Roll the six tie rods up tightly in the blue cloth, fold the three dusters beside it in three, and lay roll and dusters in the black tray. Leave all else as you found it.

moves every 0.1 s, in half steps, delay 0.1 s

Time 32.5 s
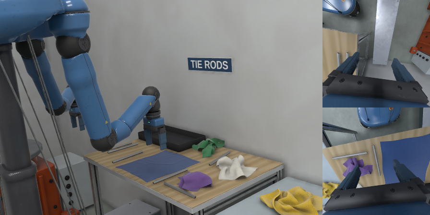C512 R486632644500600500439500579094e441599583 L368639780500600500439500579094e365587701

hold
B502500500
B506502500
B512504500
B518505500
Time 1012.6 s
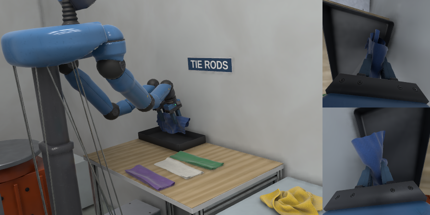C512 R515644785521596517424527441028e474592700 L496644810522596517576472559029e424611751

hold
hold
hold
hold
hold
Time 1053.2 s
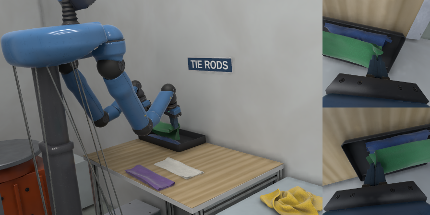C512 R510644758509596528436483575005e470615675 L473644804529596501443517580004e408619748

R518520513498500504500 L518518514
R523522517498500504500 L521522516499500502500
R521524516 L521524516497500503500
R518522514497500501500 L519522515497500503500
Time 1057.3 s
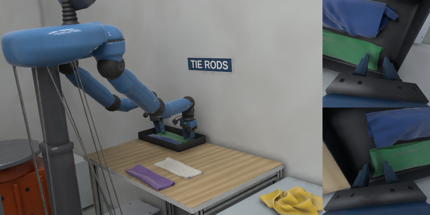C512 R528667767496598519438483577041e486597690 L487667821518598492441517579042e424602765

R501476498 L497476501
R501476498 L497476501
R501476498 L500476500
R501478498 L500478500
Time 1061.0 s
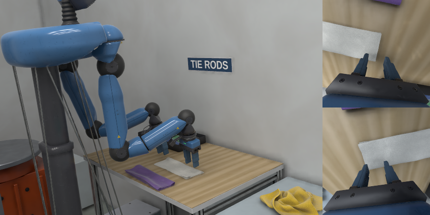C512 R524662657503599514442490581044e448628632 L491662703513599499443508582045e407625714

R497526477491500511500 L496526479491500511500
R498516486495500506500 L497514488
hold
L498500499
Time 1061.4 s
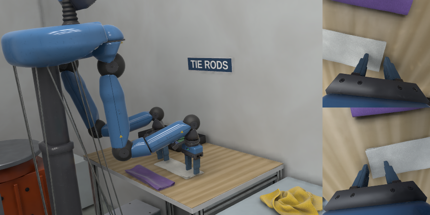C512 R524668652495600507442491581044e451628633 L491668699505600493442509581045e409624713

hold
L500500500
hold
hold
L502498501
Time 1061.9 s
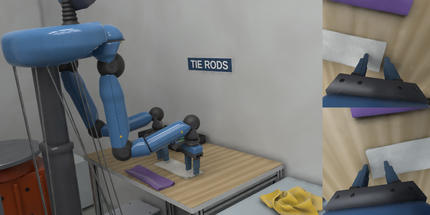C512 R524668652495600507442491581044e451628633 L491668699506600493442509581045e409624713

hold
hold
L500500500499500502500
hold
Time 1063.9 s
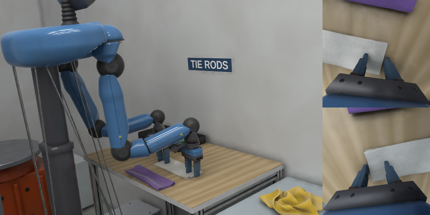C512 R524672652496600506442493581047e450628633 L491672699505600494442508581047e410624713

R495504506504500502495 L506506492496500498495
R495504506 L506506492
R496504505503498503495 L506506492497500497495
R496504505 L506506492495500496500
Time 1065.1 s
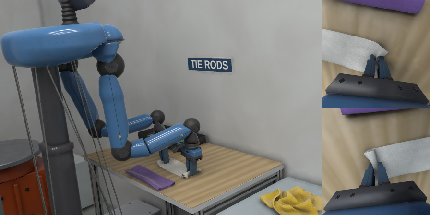C512 R522672655492599512443486581011e450628632 L493672696508599489443514581011e410624713

R498504505505500504496 L503504497495500496497
R498504505 L504504495
L503504497
R498504504
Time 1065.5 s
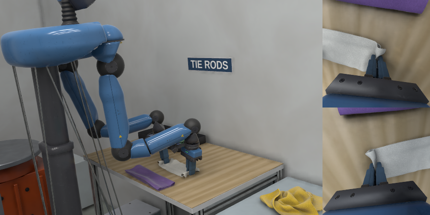C512 R522672656490599514443483580008e450628633 L493672695510598486443517580008e409624714

R498504504
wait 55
R499496502502500501500 L502498501
R500490504503500499500 L502490501501500498500
R503484503503500497500 L504484502502500496500
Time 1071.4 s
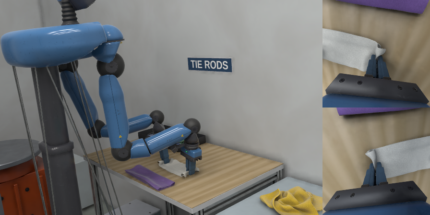C512 R521671656490599514443483580008e450628633 L493671695510598486443517580008e409624714

R501480503504500495500 L501480503504500495500
R505476504506500492500 L502476505506500492500
R506474507509500489500 L505474509509500489500
R506472511510500487500 L507472510510500487500
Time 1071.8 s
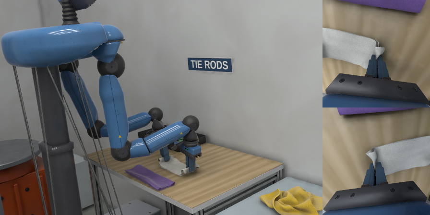C512 R522667657494598517442483580008e449628632 L494667696515598489444517581007e408624713

R507472514510500487500 L506470511510500487500
R508470517510498487500 L507468518510498487500
R508466521510498487500 L507466523510498487500
R508466526510500487500 L507464525510500487500
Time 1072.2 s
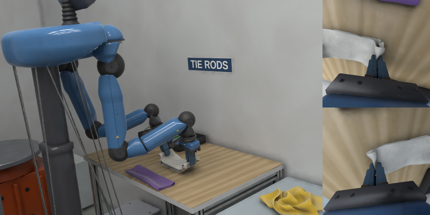C512 R524661660504597525440482578008e446628632 L496660699524597497445517582007e405625713

R508466527511500485500 L506464527510500487500
R506466527510500487500 L506466527510498487500
R505470522509500489500 L504472521509498489500
R503484512 L501484512505500494500
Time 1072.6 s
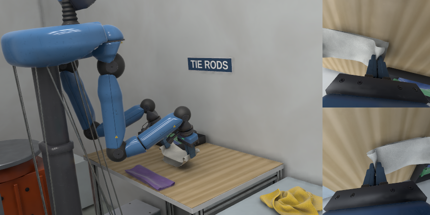C512 R525653666514594532438483577008e445628631 L497652705534594504446516583007e403626714

R500496504
L502500501
R500500500501498498500
hold
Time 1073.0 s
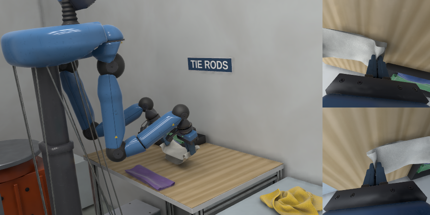C512 R526651667516593534438482576008e444628631 L497650706537593506447515583007e402626714

R500500500500500500500
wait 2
L498500499
hold
L498500499
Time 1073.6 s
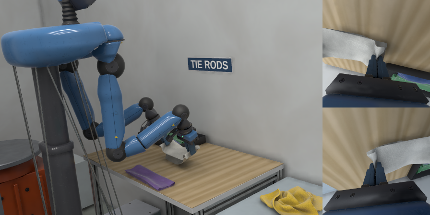C512 R526651667516592535437483576008e444628631 L497650706537593506447515583007e402626714

hold
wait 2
R500486515501500498500 L499488517503500497500
R499474532504500495500 L499474532504500495500
R498468543505500494500 L497468540505498494500
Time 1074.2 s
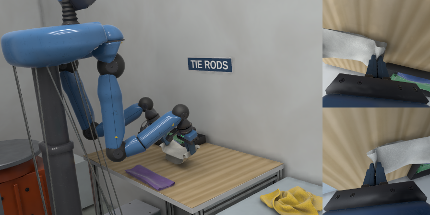C512 R526651668516592535437483576008e445628631 L497650707537593507447515583007e402626714

R499466548505498494500 L498466545505498494500
R498468549505498494500 L498468549505500494500
R498470549505500494500 L497470551505500494500
R495474557504500495500 L493476556
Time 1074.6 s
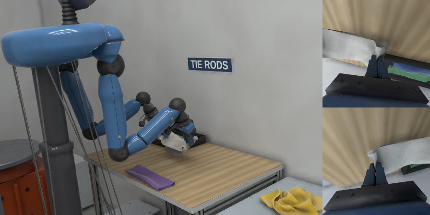C512 R525643679521590538436483575008e447628632 L497642717542590510447515584007e401626716

R491480564 L489482563501498498500
R489488569499498502500 L486488570500498500500
R485494574 L485494574499498502500
R483498578497498503500 L484498576498500504500
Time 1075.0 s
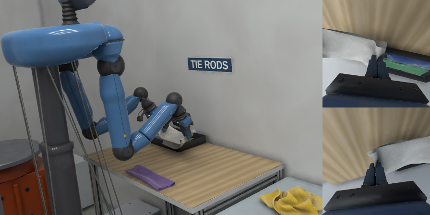C512 R523639693522589539435483575008e452628634 L494638731543589512447515583007e400626719

R483498578 L484500576497500503500
R484498576498500504500 L484500576497498503500
R484498576498500504500 L482498575498498504500
R484498576498498504500 L482498575498500504500
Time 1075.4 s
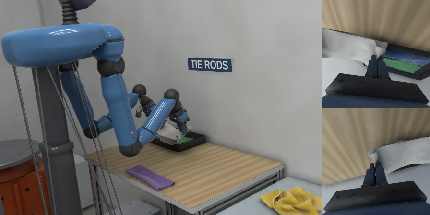C512 R520638710520591537436484575008e458627641 L491638748541591509446516583007e401626723

R484498576498498504500 L484500576498500504500
R486498577498500504500 L484500576498498504500
R484498576498500504500 L484498576498498504500
R485498574 L482500575498498504500
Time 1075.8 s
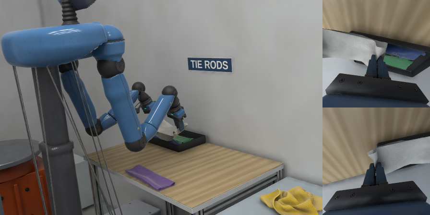C512 R516638727518592535436484575008e464625652 L487638765539592508445516582007e403625728

R484498576498498504500 L482498575498498504500
R484496576497498503500 L482498575498500504500
R485496574497498503500 L484498576498500504500
R485500572 L485502574498498504500
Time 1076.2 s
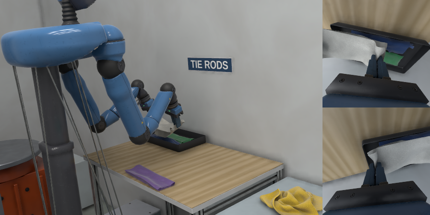C512 R512638744515593533435484575008e467621664 L483638782537593506445516582007e406623736

R487502569499500502500 L486504566497498503500
R489506554498500504500 L488506552497498503500
R492510538498500505500 L492510538498500505500
R494514528497500507500 L496514529498500505500
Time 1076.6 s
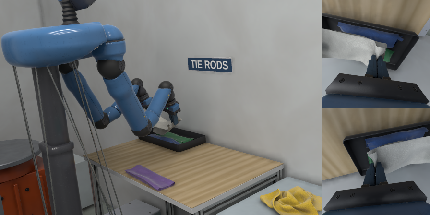C512 R510639759513594531436484575008e469615675 L480639797534594504444517581007e409620744

R498514523498500505500 L498514523498500505500
R499508513 L498508514
hold
L498500499
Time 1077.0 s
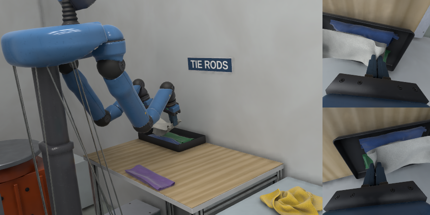C512 R509641764510595529436483575008e471612679 L479642802531595502443517581007e411618748

R499500497
hold
hold
hold
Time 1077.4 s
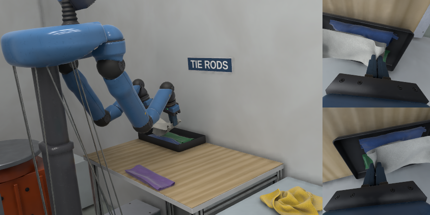C512 R509642764510595530436483575008e471612679 L479642802531595502443517581007e411618747

R511506509497500501500 L512506508497500501500
R521512516497500503500 L521512516497500503500
R525514518498500505500 L524514519498500504500
R525516518498500505500 L524516519498500504500
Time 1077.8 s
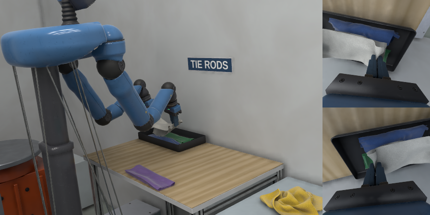C512 R511643766509596528436484575008e472610681 L481643804530595501443517580007e413617749

R521518516 L521518516498500504500
R518520514499500502500 L517520512498500504500
R515520511497500503500 L515520511497498503500
R514520508 L513520510
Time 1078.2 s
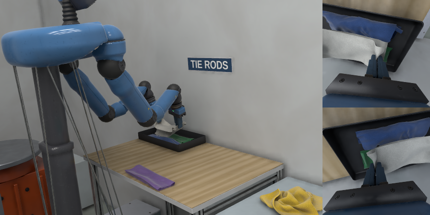C512 R515647769506596527437483576008e476607685 L486647807527596499443517580007e417613753

R513520510499500502500 L513520510499500502500
R511520509498500504500 L511520509498500504500
R511520509498500504500 L511520509498500504500
R510520507497500503500 L512520508498500504500
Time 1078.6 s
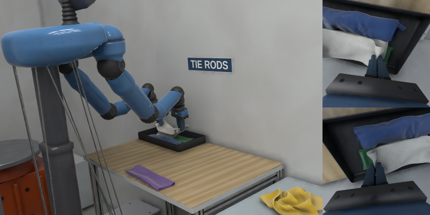C512 R519652772503597525437483576008e479603688 L489652810525597497442517579007e419611755

R510520507497500503500 L510520507497500503500
R510520507498500504500 L509520509497500503500
R508520506498500504500 L506520507498500504500
R506518505498500504500 L506518505498500504500
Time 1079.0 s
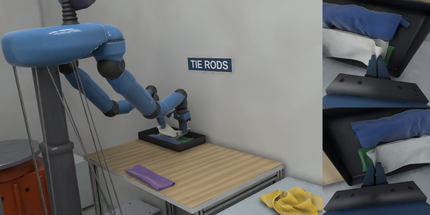C512 R521657774501597522438483576008e482599691 L491657812522597495441518579007e422608758

R506518505498500504500 L505518502
R505518502 L505518502499500502500
R504516502497500501500 L503518503498500504500
R502518501 L503516503
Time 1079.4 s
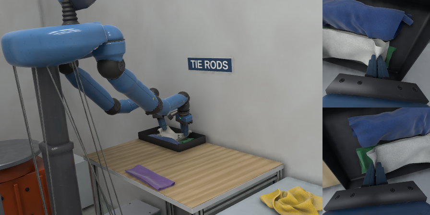C512 R523662775498598521438482577008e484594694 L493662813520598493441517579007e424605760

R501514503499500502500 L500516500497500501500
R500512500 L500514500
R498512499499500502500 L500512500499500502500
R498512499 L498510499
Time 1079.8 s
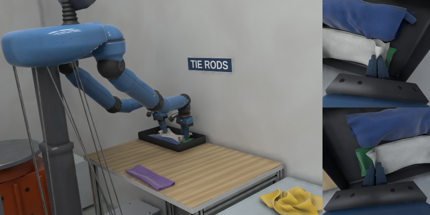C512 R523665775497598520438483577008e485591696 L493665813519598492441518579007e426604761

hold
hold
hold
hold
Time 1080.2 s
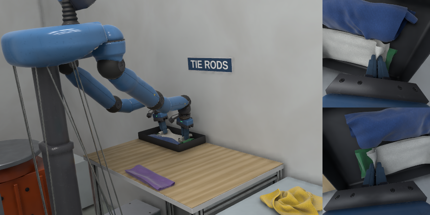C512 R523667775497598519439483577008e486590697 L493667813518598492441517579007e426603761

R502498496499500502497 L497498501500500500497
R502498495499500502504 L493498501500500500505
R505498494 L492498503
R506498492500500500514 L493496506500500500516
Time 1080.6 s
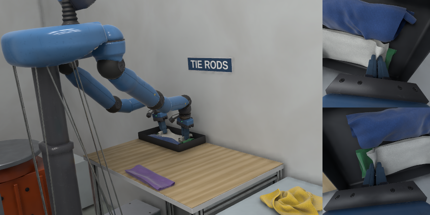C512 R523667775496598519439482577008e486590696 L492667813518598492441517579006e426604761

R506496492 L494496508
R506496492501500498515 L495496506500500500517
R506496492 L495496506
R506498492500500500510 L495496506500500500509
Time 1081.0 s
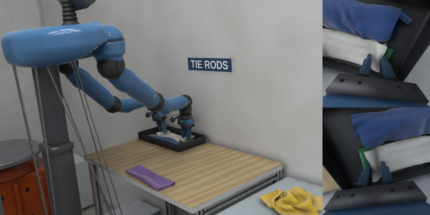C512 R524666773496598519439482577032e486592695 L491666815518598491441518579032e425603762

R505498494 L495498506
R503496493498500499504 L495496506500500500505
R502492495 L496492505
R502486496 L497486503
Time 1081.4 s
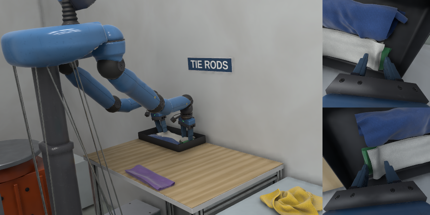C512 R526665771496598519439483577046e486593693 L490665816518598491441518579046e425603763

R502478496 L497480503
R502474496 L497474501
R501474498 L498474499
R501478498 L498476499
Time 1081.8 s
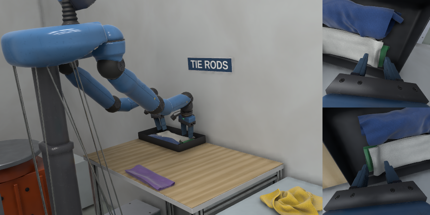C512 R526661771497598519439483577046e486595692 L489661817518598492441518579046e424603763

R500486500 L499486502
hold
hold
hold
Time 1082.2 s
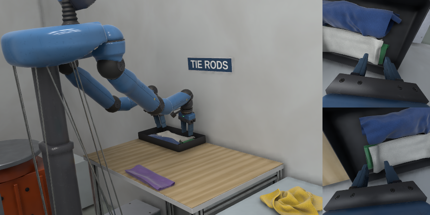C512 R526658771497598519439483577046e486595692 L489658817518598491441518579046e424603763

B499500500
B491500500
L499498497 B477500500
B462500500
R491488491 B452500500
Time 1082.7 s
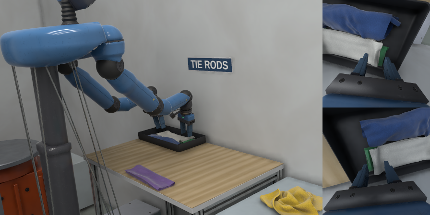C512 R524659769496598518439483577046e482595689 L487659815517598491441518579046e421603760

B448500500
B452500499
B461500499
L508508506499500502500 B475500500
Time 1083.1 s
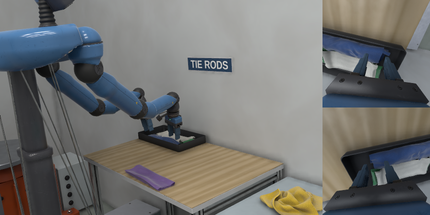C512 R505657753497598519439483577046e465595676 L468657800518598492441518579046e404603747

hold
L509508509
hold
hold
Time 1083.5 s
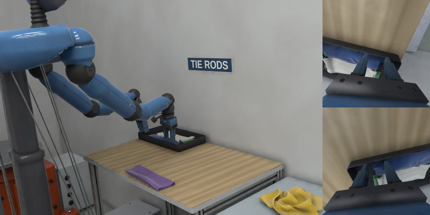C512 R501658750497598519439483577046e460595672 L464658797518598492441517579046e399603743

hold
hold
L497496497
hold
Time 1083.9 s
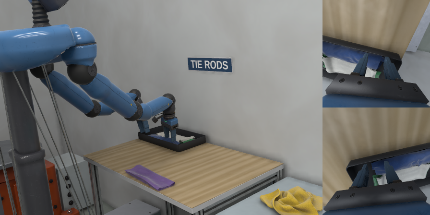C512 R501658750497598519439483577046e461595672 L464658797518598491441518579046e399603743

hold
hold
hold
hold
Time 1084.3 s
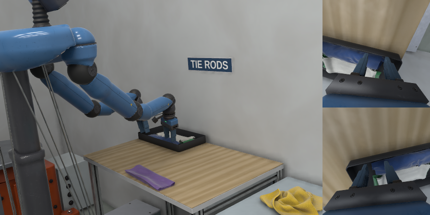C512 R501658751496598519439483577046e460595672 L464658797517598491441518579046e399603743

hold
hold
hold
R502500481498502499500 L492500494502502501500
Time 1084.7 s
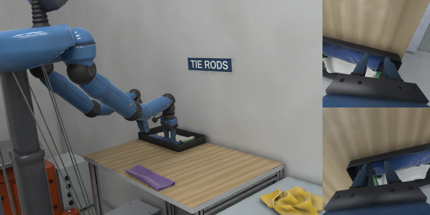C512 R501658750497598519439483577046e460595672 L464658797518598491441517579046e399603743

R501498459497506497500 L482496487505504502500
R499496443498508495500 L477494479507506503500
R498494431498506495500 L476494470507506503500
R497498422497504497500 L481498450506504501500
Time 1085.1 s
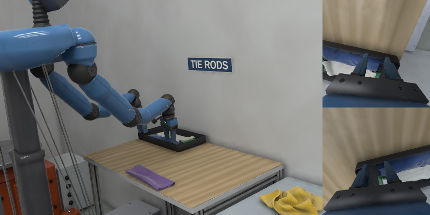C512 R501658743500598517441486580046e458602665 L461658794516599494443514581046e397607739

R496500415 L486500428
R492502409 L491502413502502501500
R490504404499500497500 L497502404
R491504402 L498502401500500500500
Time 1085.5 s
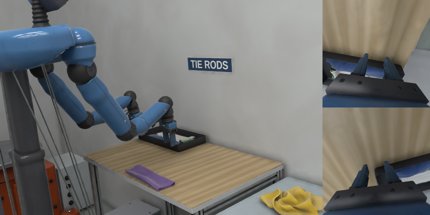C512 R500657724502599517442487581046e452614651 L457658780515599497445511583046e390616728

R491502402 L496502400
R490504404 L496502400501500498500
R490504404499500497500 L497504403
R490504404 L497504403500500500500
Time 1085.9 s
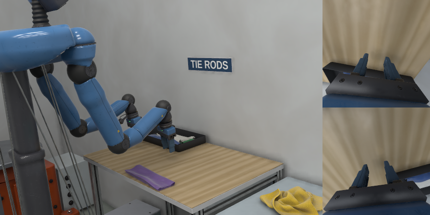C512 R498658703503599517442488581046e445622636 L457658757516599499445510583046e384622715

R490504404 L498502401502500501500
R490504404500500500500 L498502401
R492502405 L496502400
R492502405499500497500 L496502400501500498500
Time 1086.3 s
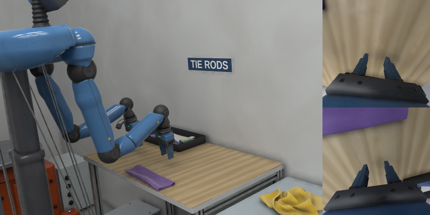C512 R496659681504598517442488581046e436627622 L457659735516599500444509583046e377625706

R490504404 L497504403
R490504404 L497504403
R490504404498502499500 L497502403500500500500
R492504405499502497500 L497502403
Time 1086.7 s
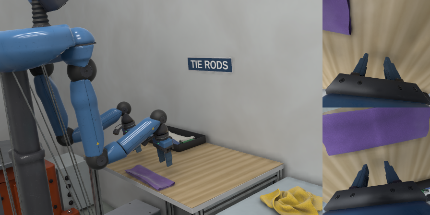C512 R494659660505598517442489581046e425628613 L456659713517599501444508583046e372627699

R491504406 L497504403500500500500
R493510416498500499500 L499508414
R494516430495500502500 L499514429497500503500
R496522446492500508500 L498522446492500508500
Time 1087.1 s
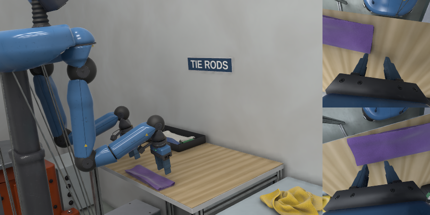C512 R492660639507598518443489581046e415628610 L456660692517599503444507583046e370627696

R498526460487500514500 L496526459488500512500
R499528469486500516500 L497528468487500514500
R498526475490500513500 L498526475489500515500
R498516486492500508500 L498514486
